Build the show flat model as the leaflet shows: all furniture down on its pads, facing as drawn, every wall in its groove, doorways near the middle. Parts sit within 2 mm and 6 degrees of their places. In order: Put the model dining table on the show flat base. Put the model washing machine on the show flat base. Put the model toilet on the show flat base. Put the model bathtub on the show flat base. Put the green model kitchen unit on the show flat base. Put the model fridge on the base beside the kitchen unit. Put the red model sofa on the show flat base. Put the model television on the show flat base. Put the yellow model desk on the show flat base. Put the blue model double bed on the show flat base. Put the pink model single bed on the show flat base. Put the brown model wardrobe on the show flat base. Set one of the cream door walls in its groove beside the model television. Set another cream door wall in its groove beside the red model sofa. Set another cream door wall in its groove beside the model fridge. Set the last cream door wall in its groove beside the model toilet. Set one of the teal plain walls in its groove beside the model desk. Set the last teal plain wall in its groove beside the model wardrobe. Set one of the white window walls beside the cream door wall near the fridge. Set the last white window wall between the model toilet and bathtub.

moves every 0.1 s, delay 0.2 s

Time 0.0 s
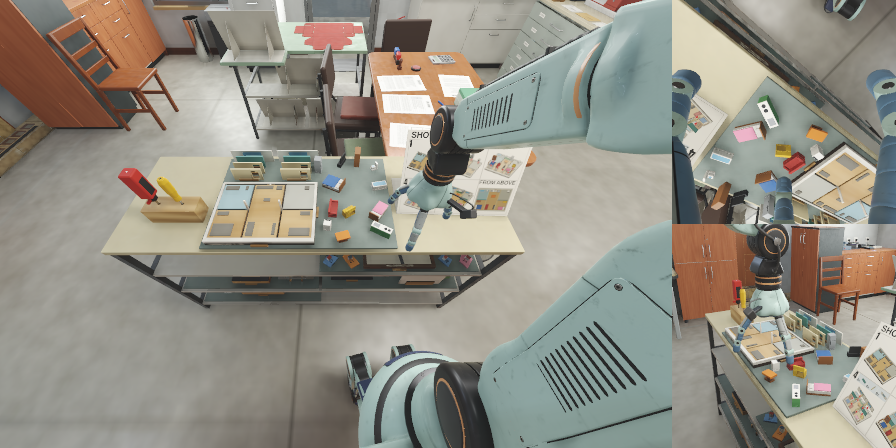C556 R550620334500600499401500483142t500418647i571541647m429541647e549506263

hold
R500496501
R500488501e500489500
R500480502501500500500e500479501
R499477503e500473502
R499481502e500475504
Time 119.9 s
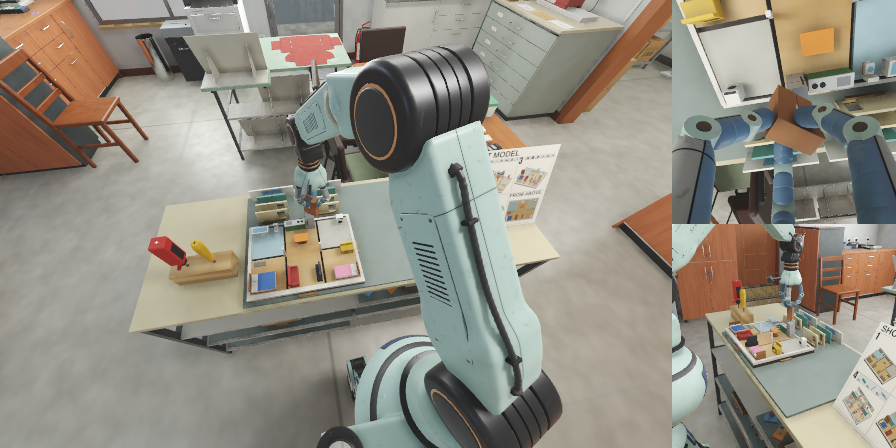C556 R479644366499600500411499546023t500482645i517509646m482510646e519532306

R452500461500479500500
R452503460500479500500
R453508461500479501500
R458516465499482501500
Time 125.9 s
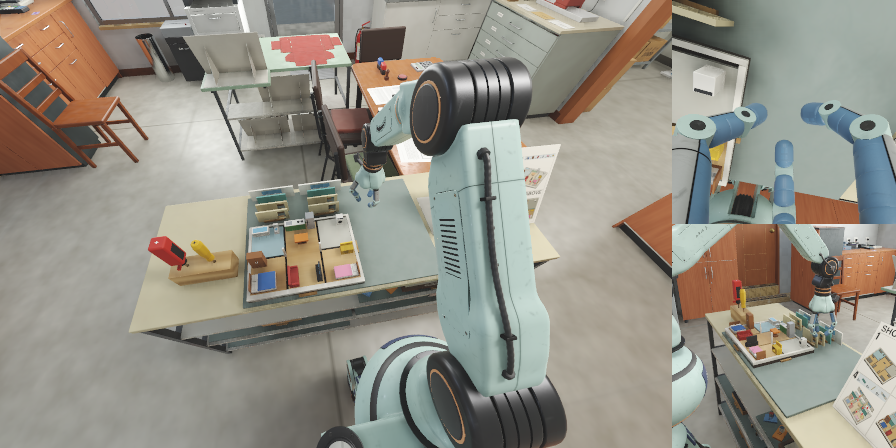C556 R529660385499600499599501485035t500475647i522512646m478513647e539539320

R545501526500549499500
R541503523500545499500
R536507520501540499500
R526512515501529500500
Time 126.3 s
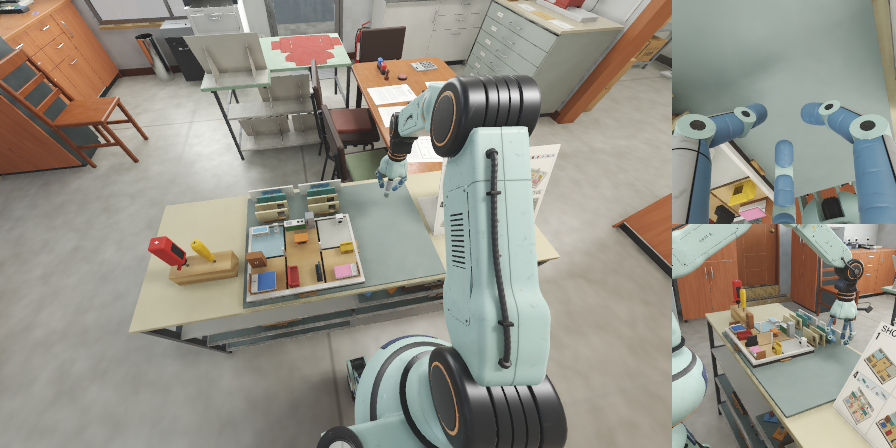C556 R549660396500600499562499421035t500475647i522512646m478513647e549547325

R517516510500518500500
R507518505500509499500
R502516502501503499500
R500509500
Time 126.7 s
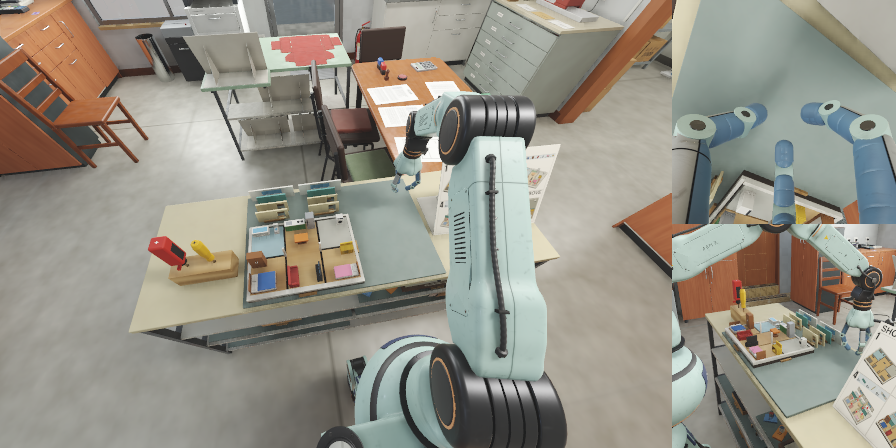C556 R561665403500600499520499402035t500475647i522512646m478513647e556555330

hold
hold
hold
B500501500
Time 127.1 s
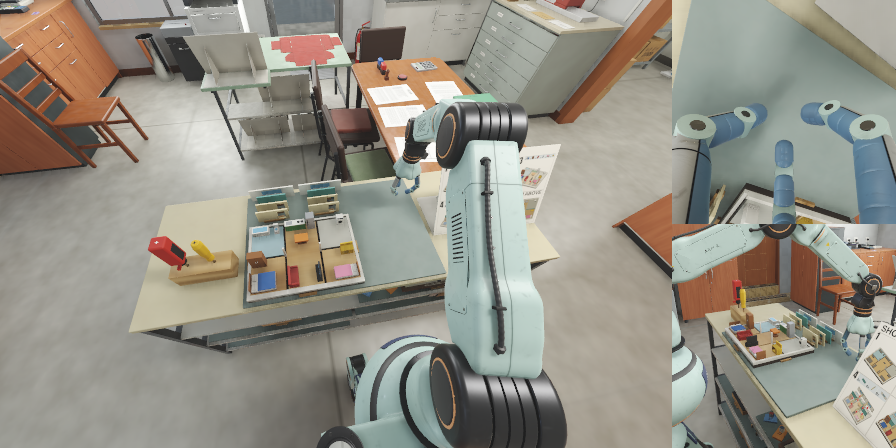C556 R562669403500600499517499402035t500475647i522512646m478513647e556557331

B500505500
B500509500
B500513500
B500518500
B499522500
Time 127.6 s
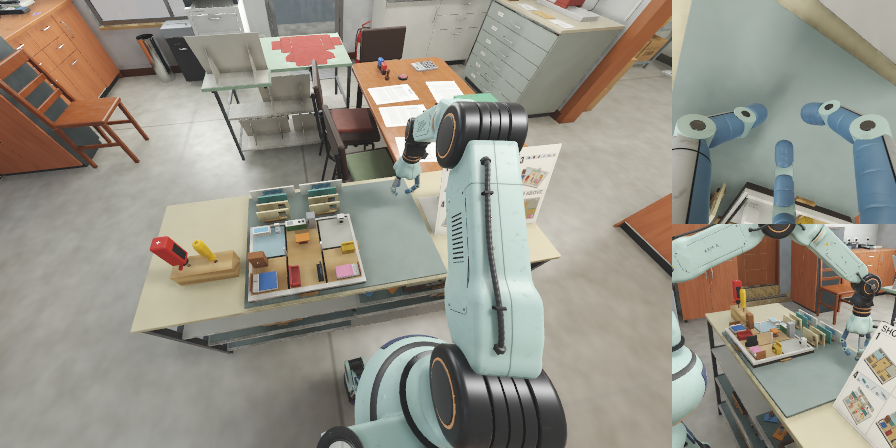C556 R562669403500600500518500402035t500475647i522512646m478513647e555557331

B499524500
B500528500
B500531500
B499533500
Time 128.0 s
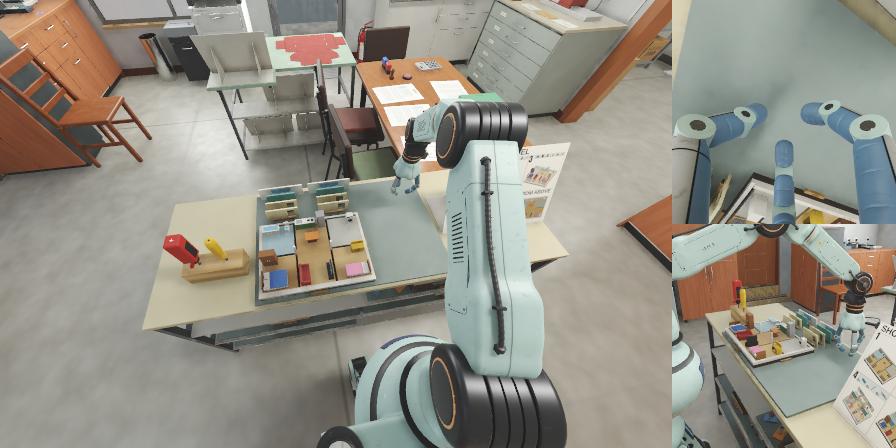C556 R562669403500600500518500402035t500475647i522512646m478513647e554557331

B499535500
B500535500
B500537500
B499537500
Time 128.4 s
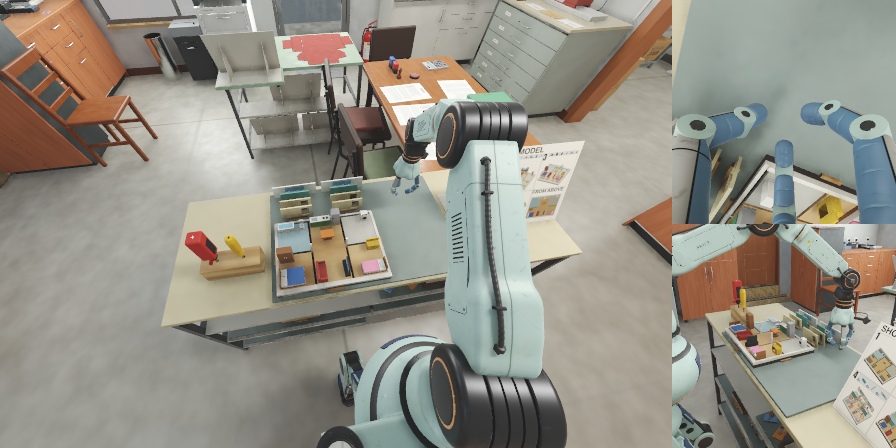C556 R562669404500600500518500402035t500475647i522512646m478513647e556557331

B499538500
B499537501
B500536501
B500534500
